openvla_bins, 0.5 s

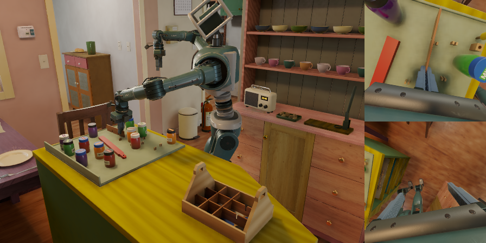R -155 -365 1939, 1 94 34, 10 -34 93, 110. L -335 53 1572, -14 87 47, 67 -26 69, 3. Base. Camera 624, -1 -94 -34

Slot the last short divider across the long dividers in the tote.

128 128 128 128 128 128 255 128 82 107 128 125 127 0 128 128 128
